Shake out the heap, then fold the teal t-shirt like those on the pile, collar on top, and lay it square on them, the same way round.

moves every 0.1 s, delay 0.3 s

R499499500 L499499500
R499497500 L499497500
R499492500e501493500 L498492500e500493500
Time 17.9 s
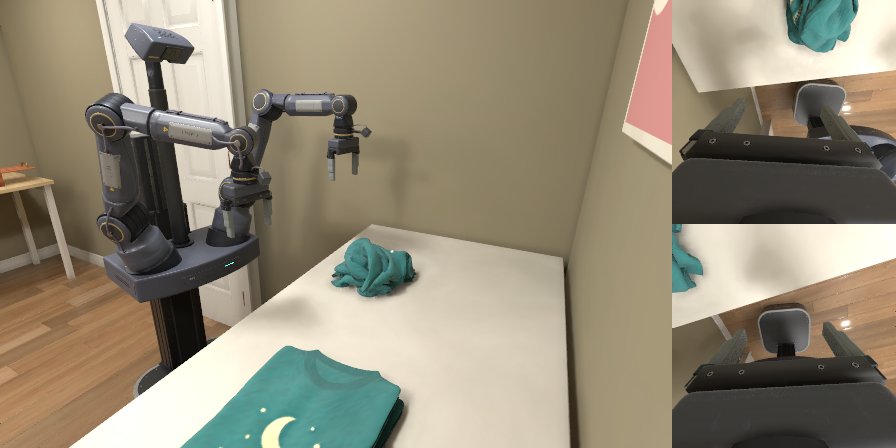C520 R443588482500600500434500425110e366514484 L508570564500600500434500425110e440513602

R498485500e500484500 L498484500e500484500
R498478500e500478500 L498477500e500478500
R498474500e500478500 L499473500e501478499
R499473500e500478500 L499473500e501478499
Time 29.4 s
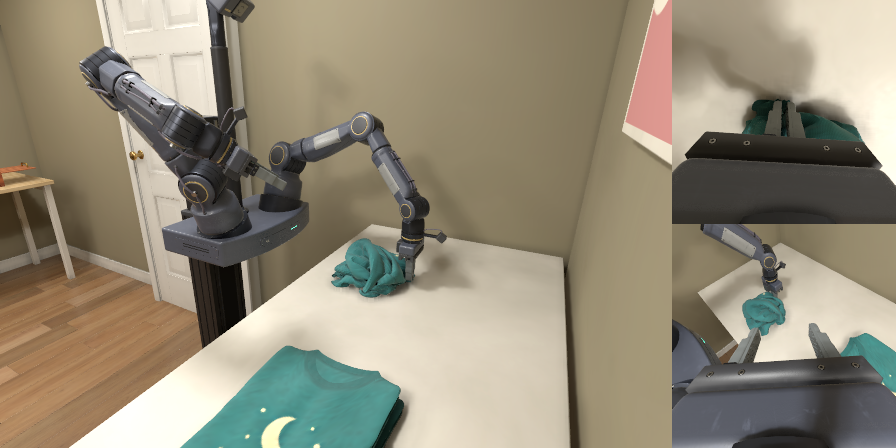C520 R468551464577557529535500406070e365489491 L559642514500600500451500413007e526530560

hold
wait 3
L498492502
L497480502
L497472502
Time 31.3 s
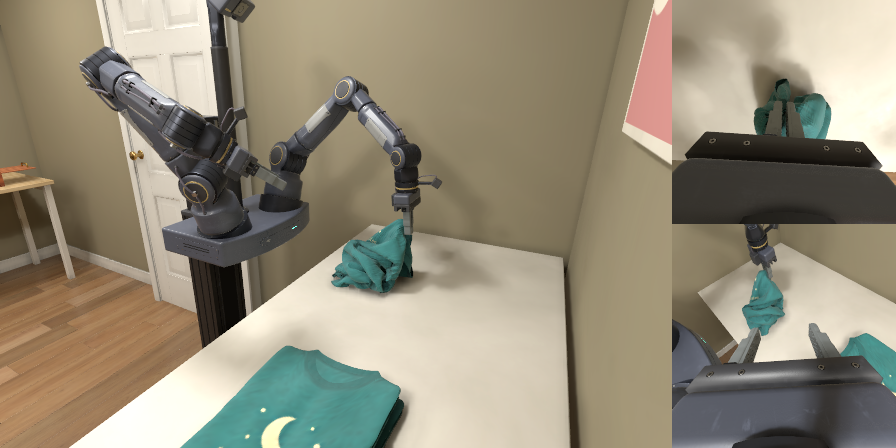C520 R468551464577557529535500407070e365489491 L556598513513599492451499413005e511500574

L495446499494500490500
L495445499494500490500e477481523
L496446499494500490500e479485523
L496446499494500489500
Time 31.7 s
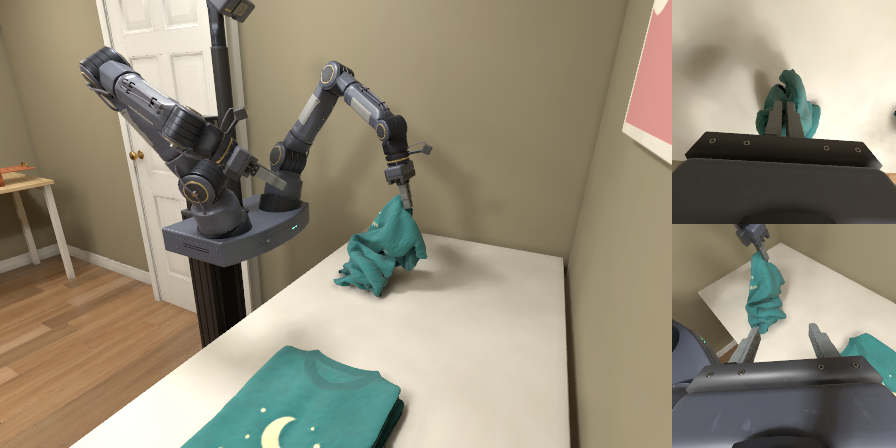C520 R468551464577557529535500407070e365489491 L554579513526595485451499413006e502491580

L496448500495500489500
L497448500494500489500
L498446499493500488500
L498448499494500488500
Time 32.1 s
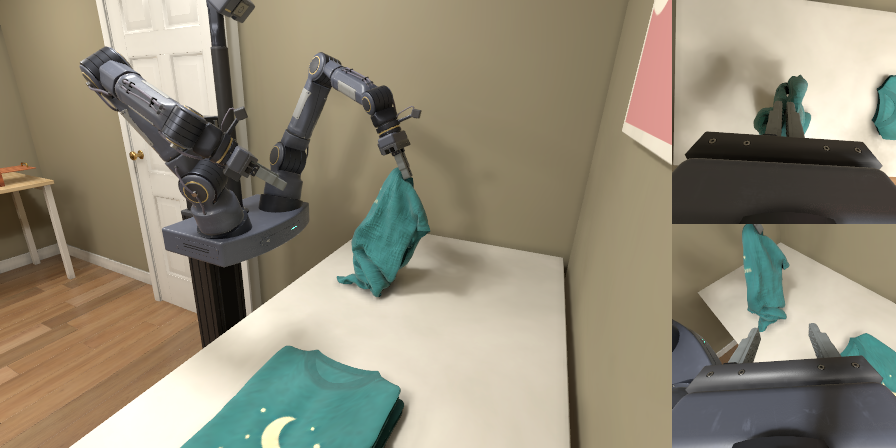C520 R468551464577557529536500407070e365489491 L553557512540589477451499413005e493484590

L498447499494500488500
L498446500493500488500
L497446500493500488500
L497446500493500487500
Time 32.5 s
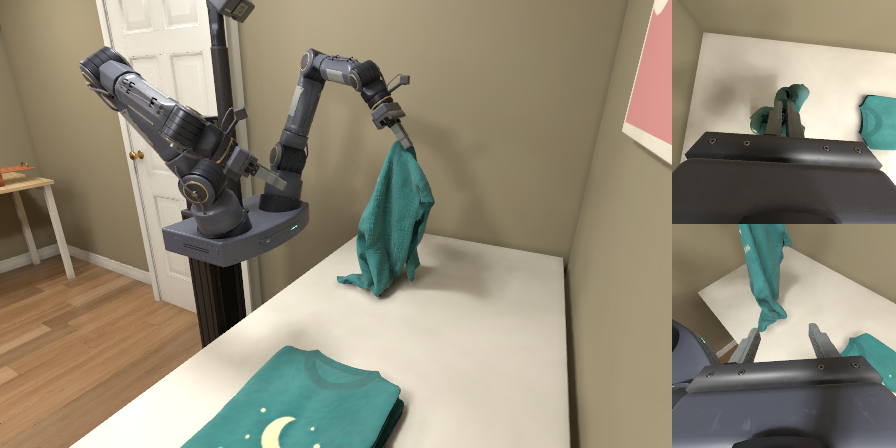C520 R468551464577557529535500407070e365489491 L552532511556577468451500413005e483480599

L498448499493500488500
L498447499493500488500
L498447500493500488500
L498447500493500487500
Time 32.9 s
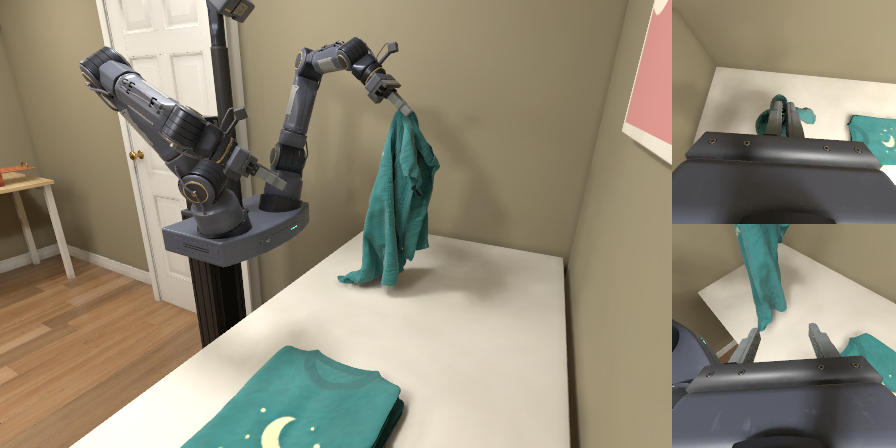C520 R468551464577557529535500406070e365489491 L551510510568562461451500413005e479479604

L499448500493500487500
L498450499494500489500
L498452500494500490500
L498453500495500491500
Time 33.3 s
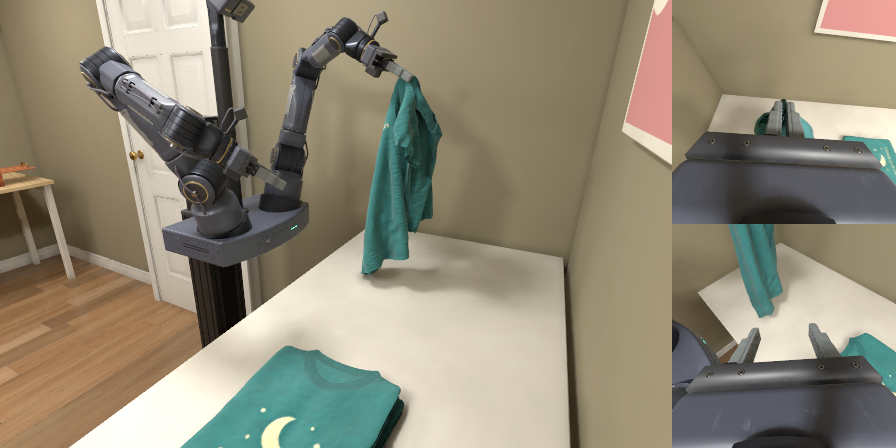C520 R468551464577557529535500406070e365489491 L551491510577547456451500413005e477479606

L498452501495500491500
L498453500495500491500
L498454500495500491500
L499455501495500492500
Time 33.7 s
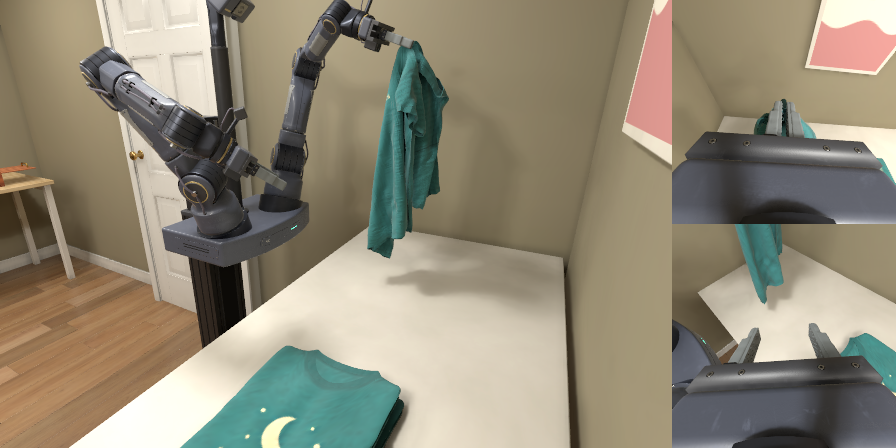C520 R468551464577557529535500406070e365489491 L550471510582533453451500413005e476478606

L498456501495500492500
L498456501495500491500
L499459501495500491500
L499474501
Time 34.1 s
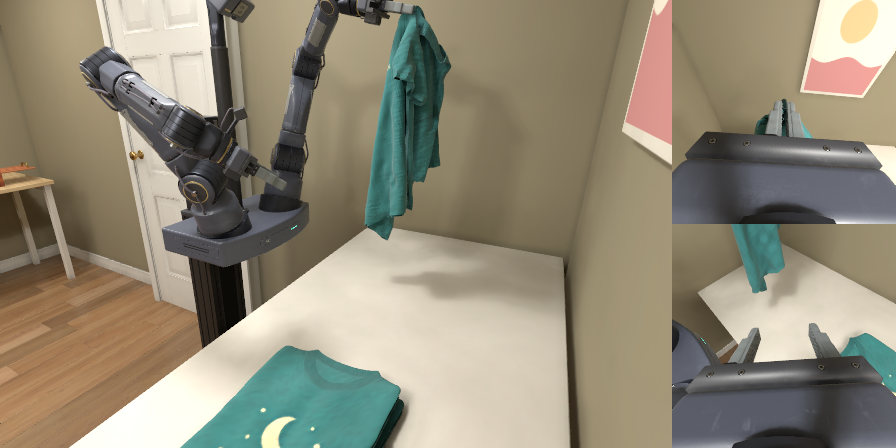C520 R468551464577557529535500406070e365489491 L550449509585518451451499413005e476478601

hold
hold
hold
hold
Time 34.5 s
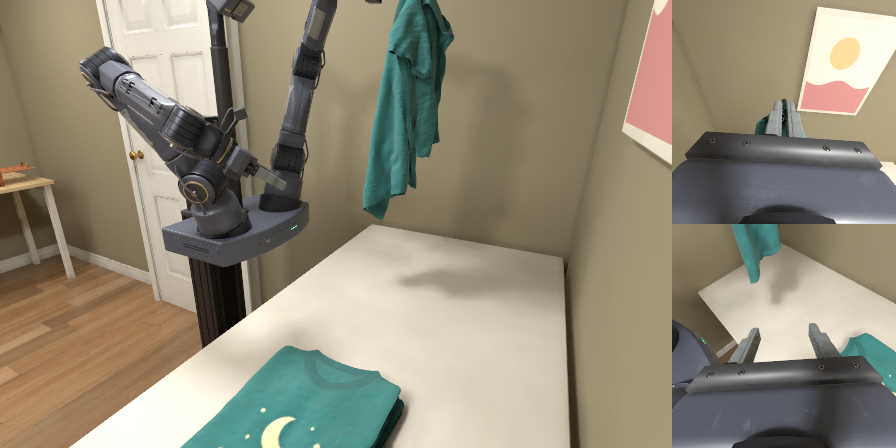C520 R468551464577557529535500406070e365489491 L550438509587510451451499413005e477478598

hold
hold
L500500502
hold
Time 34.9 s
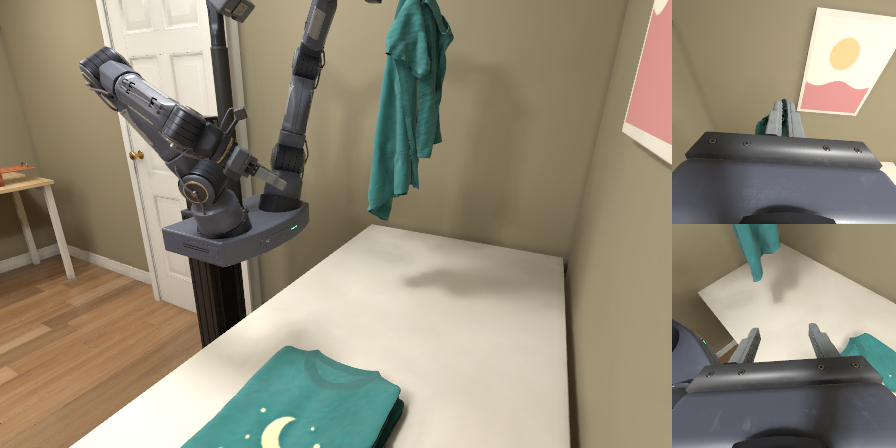C520 R468551464577557529535500406070e365489491 L550438509587510451451499413005e477478598

hold
hold
hold
hold
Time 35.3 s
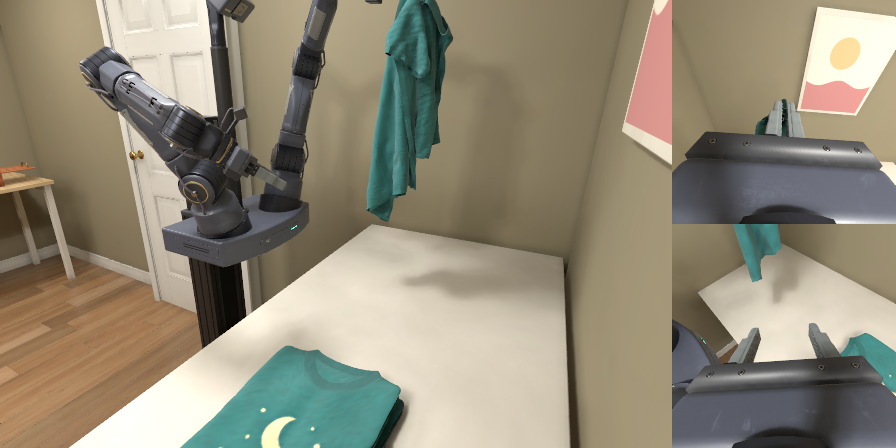C520 R468551464577557529535500406070e365489491 L550439509587510451451499413005e477478598

hold
hold
hold
hold
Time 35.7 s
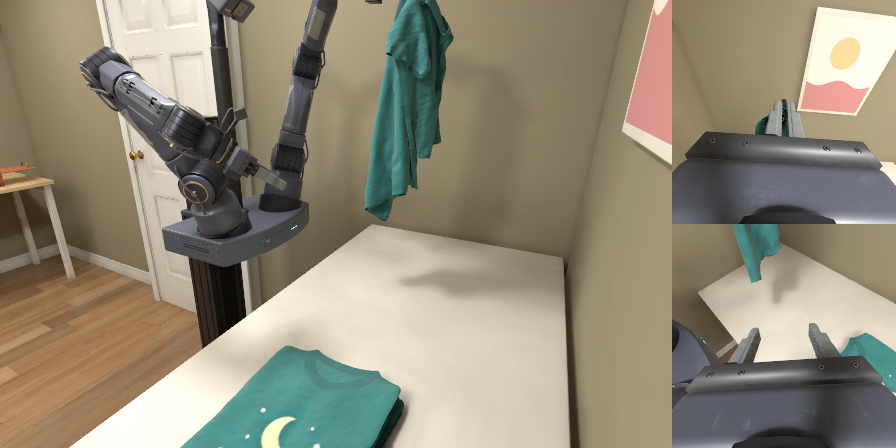C520 R468551464577557529535500406070e365489491 L550439509587510451451499413005e477478598

hold
hold
hold
hold
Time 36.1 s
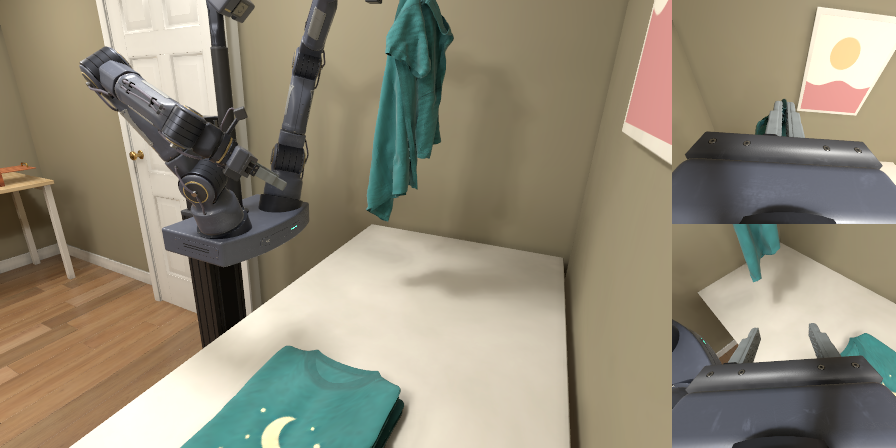C520 R468551464577557529535500406070e365489491 L550439509587510451451499413005e477478598

hold
hold
hold
hold
hold
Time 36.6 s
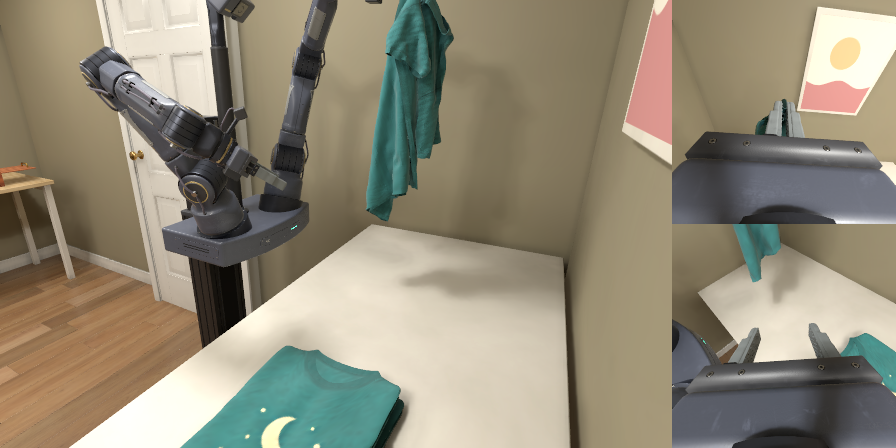C520 R468551464577557529535500406070e365489491 L550439509587510451451499413005e477478598

L499527501500500499500
L499557501
L499571503
L499567503
L499543501
L499512501
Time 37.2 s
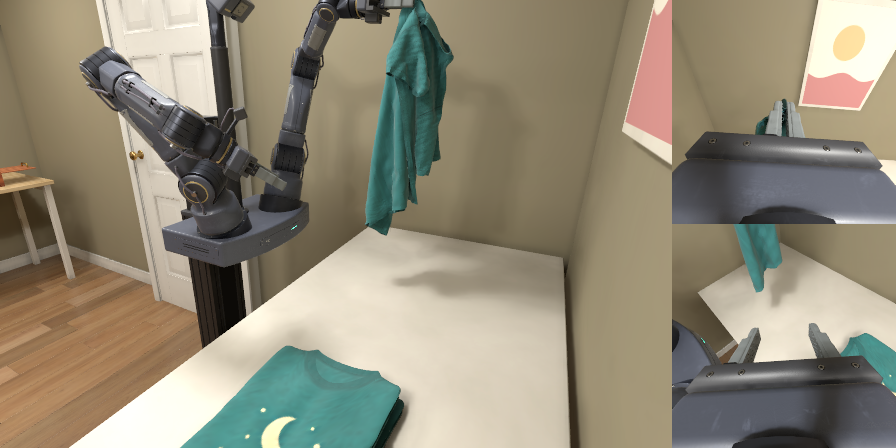C520 R468551464577557529535500407070e365489491 L550457509587508451451500413005e475478608

L499473501
L499446501
L499431501
L499433501
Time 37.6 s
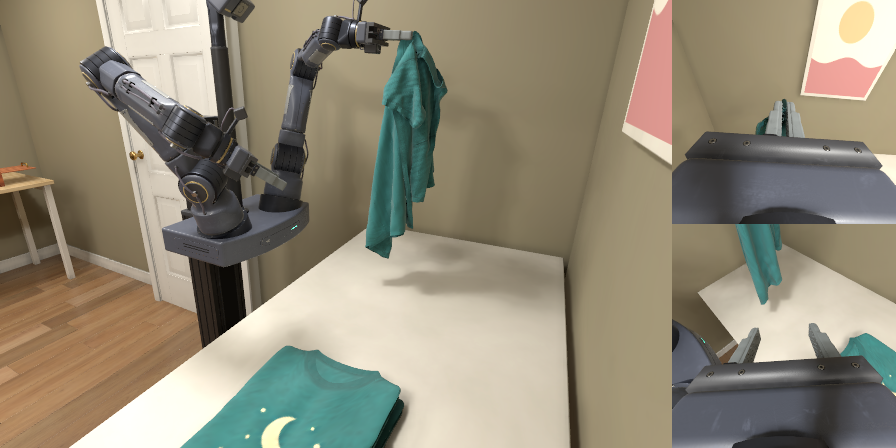C520 R468551464577557529535500406070e365489491 L550465509587509451451500413005e474478610

L499453501
L499481501
L500518502
L500550503
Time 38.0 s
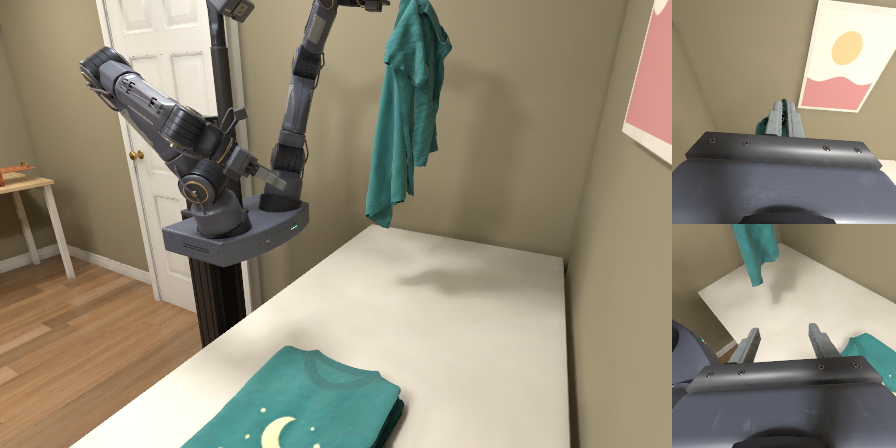C520 R468551464577557529535500406070e365489491 L550440509586510451450500413005e477478599

L500568503
L499568503
L499548501
L499519501
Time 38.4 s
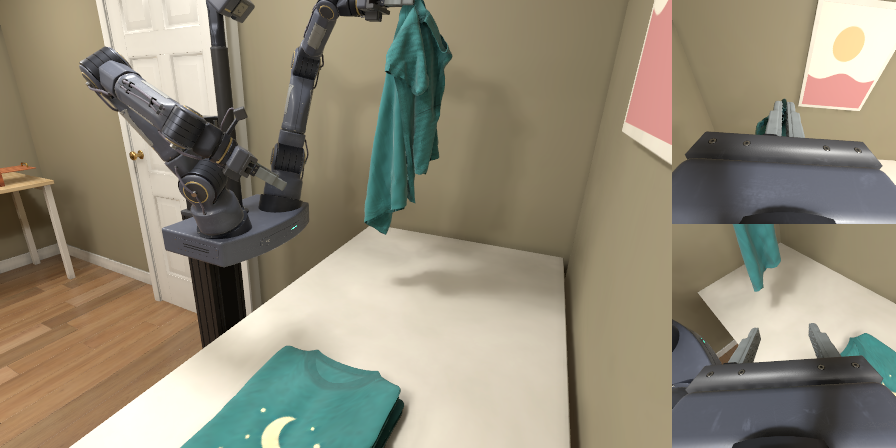C520 R468551464577557529535500407070e365489491 L550453509587508451451500413005e475478604

L499480501
L499450501
L499433501
L499431501
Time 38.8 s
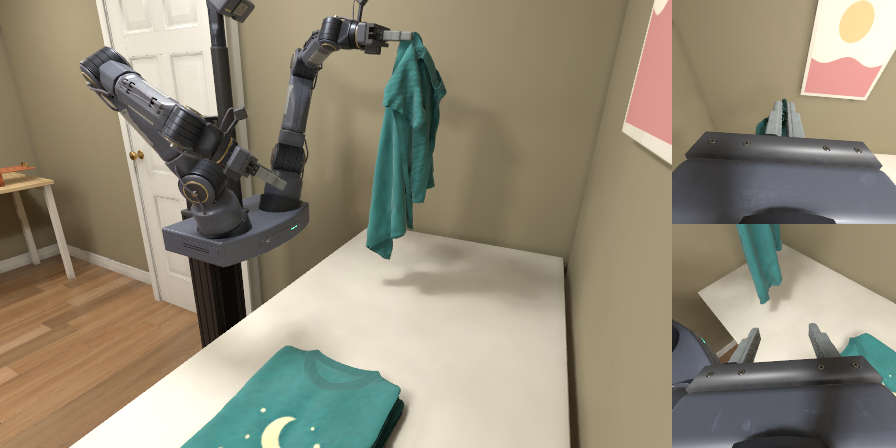C520 R468551464577557529535500406070e365489491 L550468509587509451451500413005e474479611

L499447501
L499474501
L499510502
L499542503
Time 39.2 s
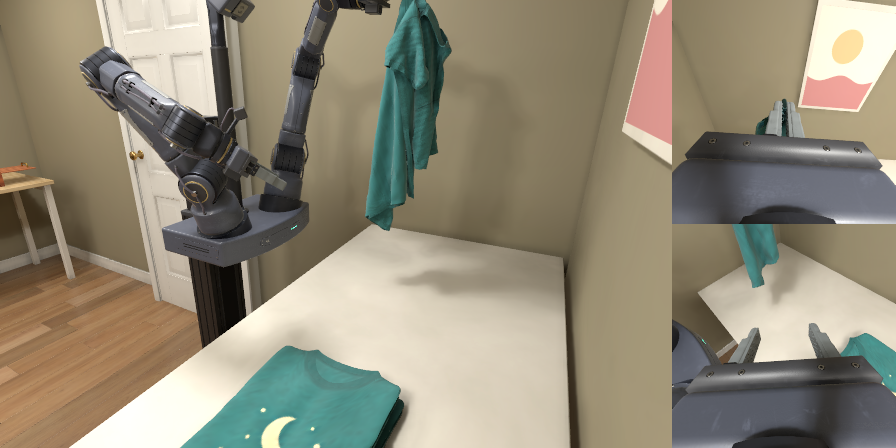C520 R468551464577557529535500406070e365489491 L550442509586510451450500413005e476478602

L500563503
L500570503
L500572502
L499564501
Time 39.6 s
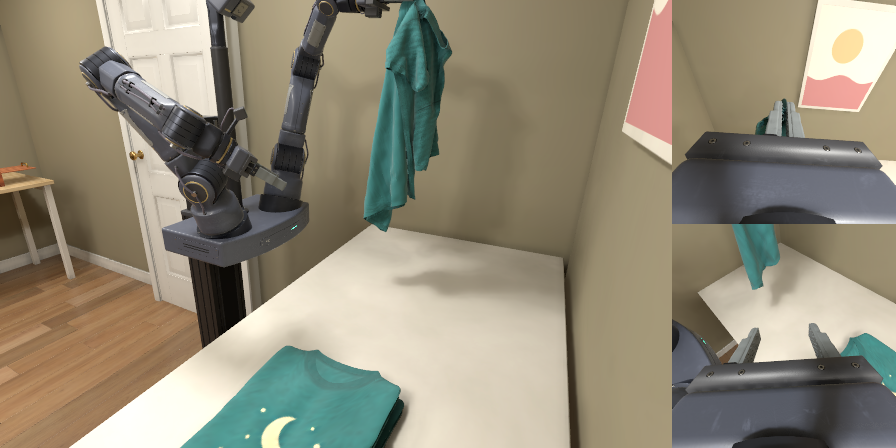C520 R468551464577557529535500407070e365489491 L550450509587509451451500413005e476478603

L499552501
L499536501
L499515501
hold
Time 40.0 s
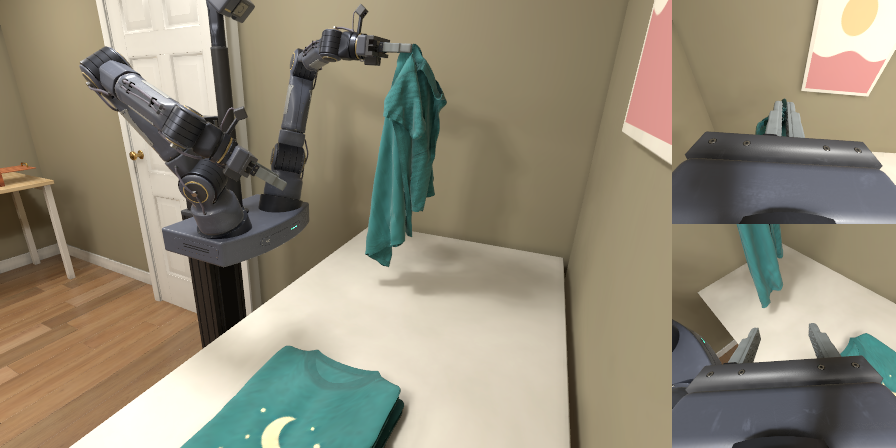C520 R468551464577557529535500407070e365489491 L550481509587509451451500413005e474479612

hold
hold
hold
hold
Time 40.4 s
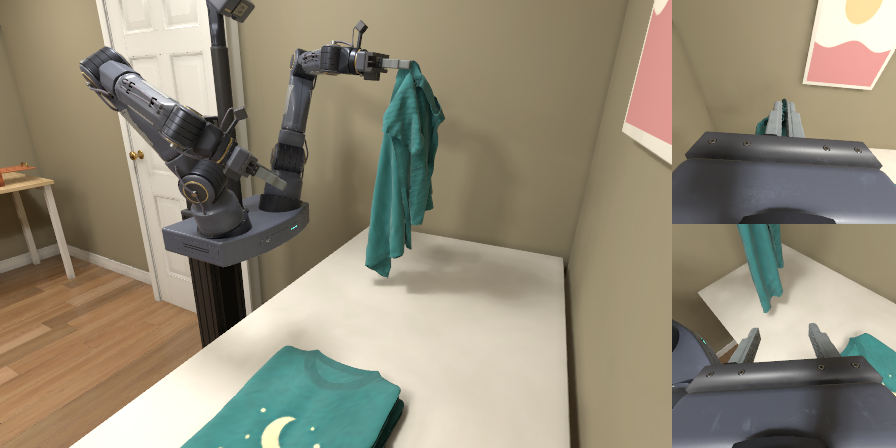C520 R468551464577557529535500406070e365489491 L550485509587509451451500413005e474479612

hold
hold
hold
hold
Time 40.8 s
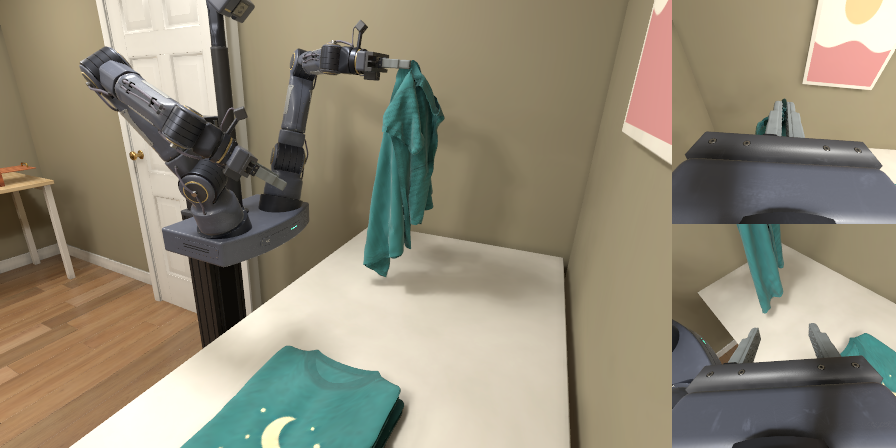C520 R468551464577557529535500406070e365489491 L550485509587509451451500413005e474479612

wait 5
R500499501501501500500
R502497501506503502500 L498505503500500501500
R505495500512506505500 L496511504501500502500
R506495500515508506500 L495514504501500503500
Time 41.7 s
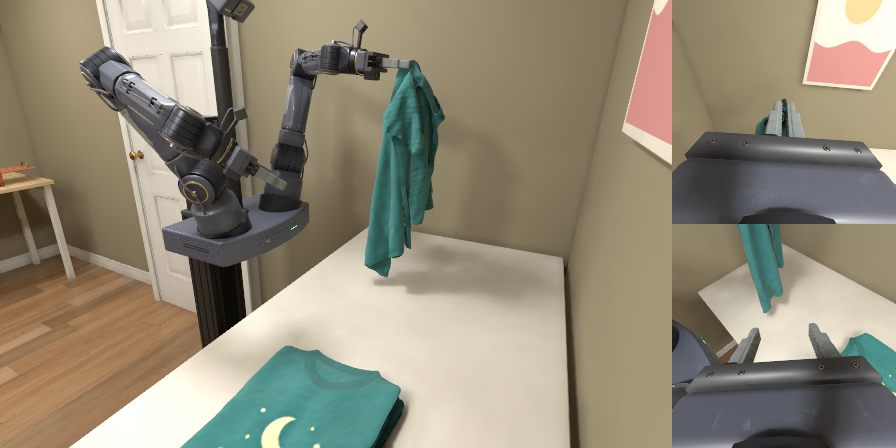C520 R468551464577557529535500406070e365489491 L550485509587509451451500413005e474479612

R506494500516508507500 L494515503501500503500
R506494500517508506500 L494515503501500503500
R507494499516508506500 L494515504502500502500
R507494500516508506500 L495515504502500502500
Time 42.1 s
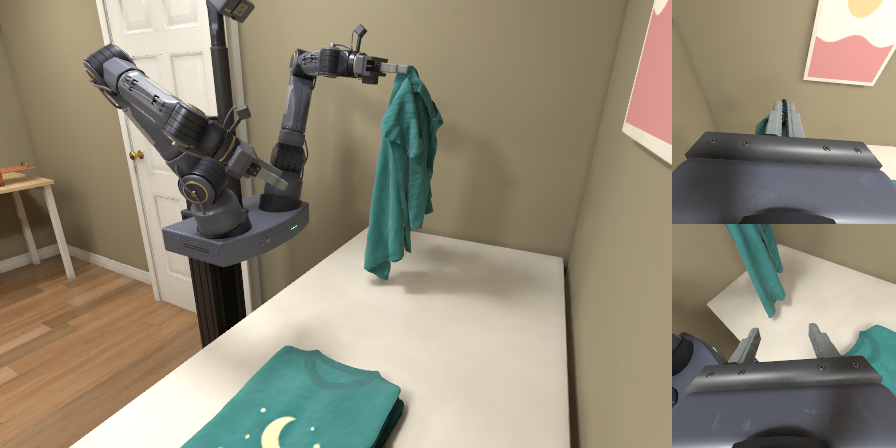C520 R470550463576557532528516405070e368487491 L549489510586512451451500413005e473479613

R507494500516508506500 L495515504501500503500
R506494501516507506500 L494514504501500503500
R506494500515507506500 L494515504501500503500
R506494500515508506500 L494515503501500502500
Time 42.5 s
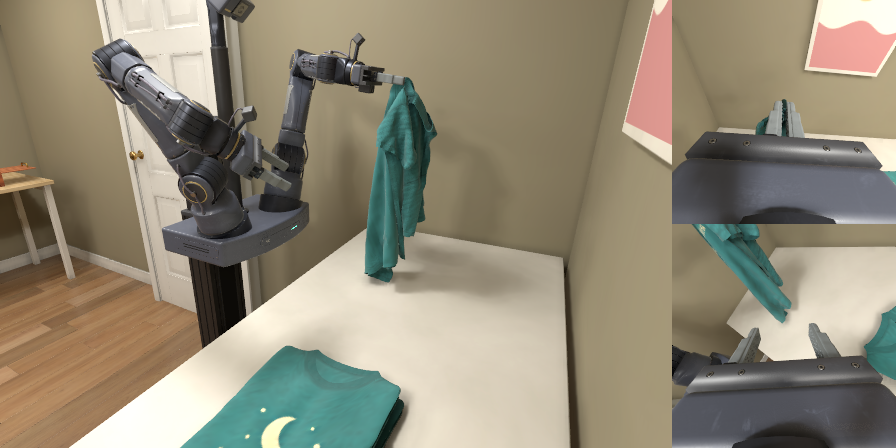C520 R473547463574556537512543411070e376484489 L546496511586517451451500413005e473479614

R506494500516508506500 L494515503501500502500
R506494501516508505500 L494514504502500503500
R507494501515508506500 L495514504502500503500
R507493501515507507500 L495514504501500502500
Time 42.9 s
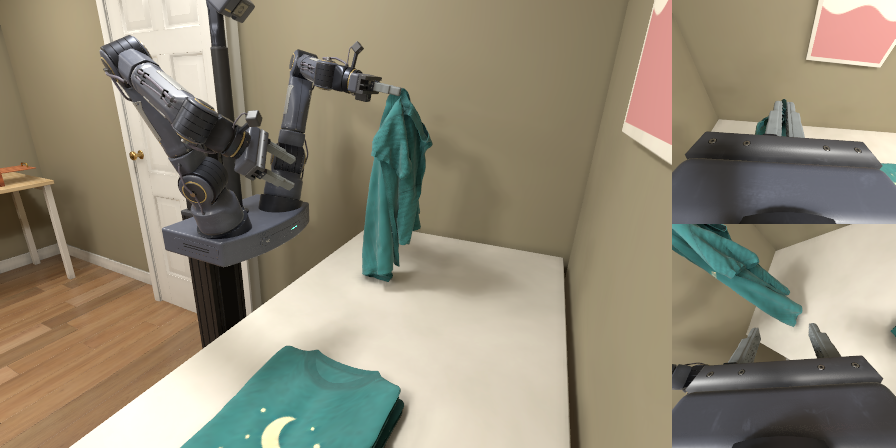C520 R476545462574553541498563422070e381483488 L544503512585521452451499413005e473479615

R506494501516506508500 L494515504501500502500
R506494501516506509500 L494514504501500503500
R506494500516506509500 L494515504502500503500
R506493501515506509500 L494515504501500503500
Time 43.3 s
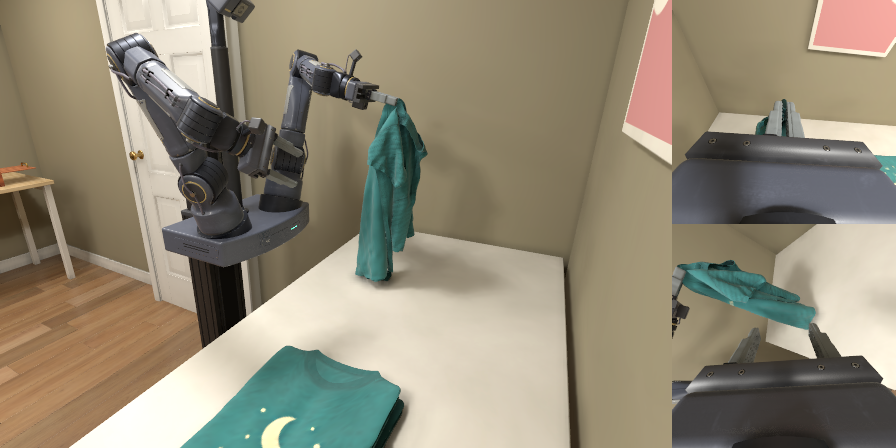C520 R479543462574551544485576437070e384482487 L542509513584524452451500413005e473479616

R506494501515506509500 L494515503501500503500
R506493502516506509500 L494514503501500502500
R507494502516506509500 L494515504502500502500
R507493502515506509500 L494515504502500503500
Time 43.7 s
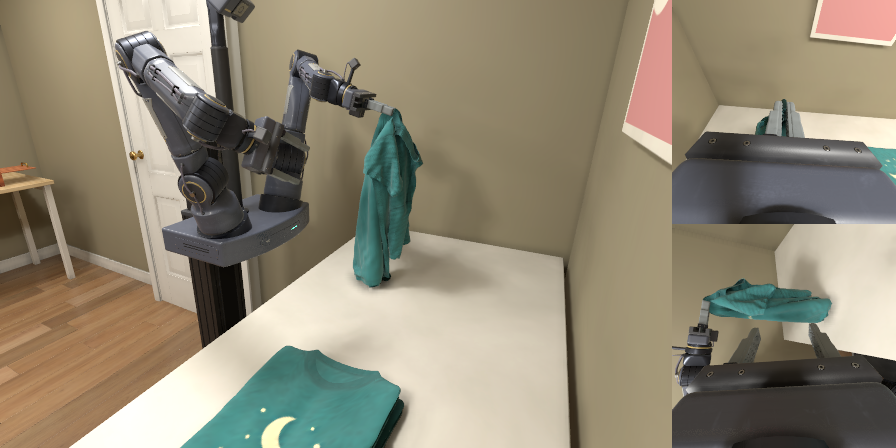C520 R482540462572549550470586458070e390481485 L540515514583529453451499413005e473479616

R506494502515506509500 L495514504501500503500
R506493502516506508500 L496509503
R507494502516506509500
R507494502515507509500 L499499501
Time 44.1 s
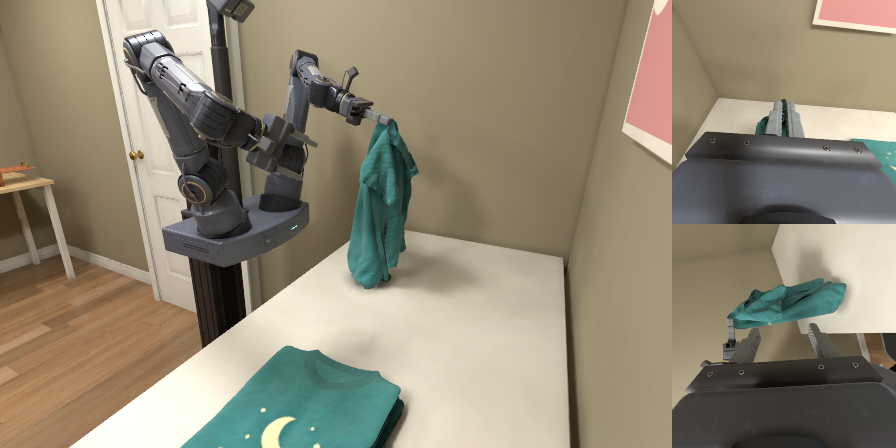C520 R485538462570546555454587485070e396481484 L538522516582534453451500413005e473479616

R507494502515506509500
R506494503515505510500
R507495502515505511500
R507495503515505511500
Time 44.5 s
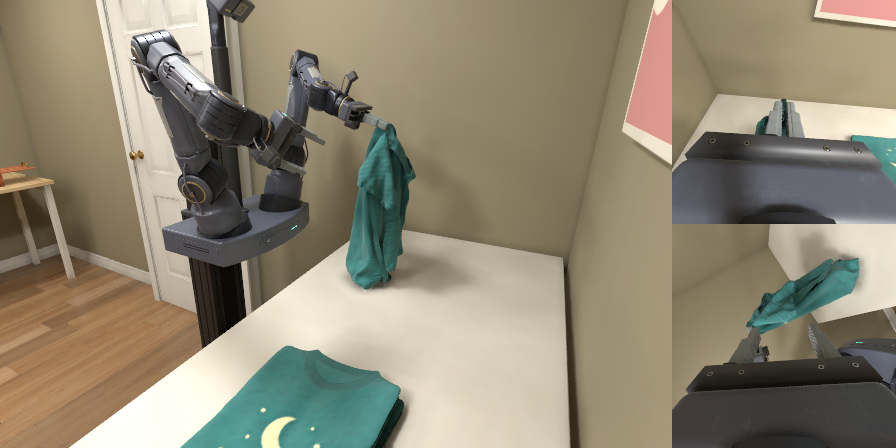C520 R489535463569542558442581509070e401480483 L538524516582534453451499413005e473479616

R507495503514505512500
R507495504514505512500
R508495505514505512500
R508495505515505512500
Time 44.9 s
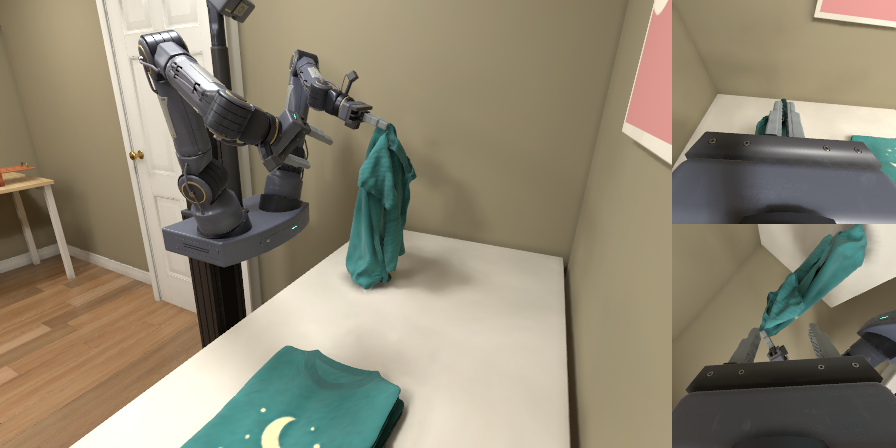C520 R492534463567540562433569528070e404481482 L538524516582534454451499413005e473479616

R508496505515505512500
R508496504514505511500
R508495505515504512500
R508495505515504512500
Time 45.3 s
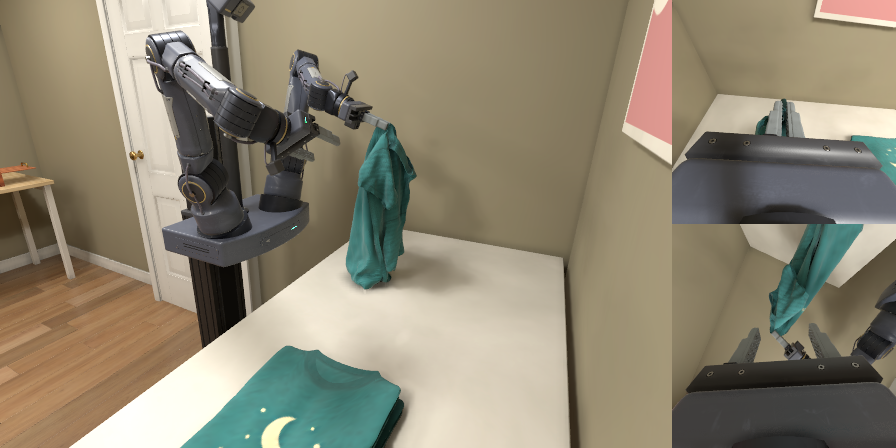C520 R495532465565538566425545548070e410481481 L538524516582534453451499413005e473479616

R509496505515505512500e514501501
R509496505514505512500
R508496506513505511500
R505496504509503507500
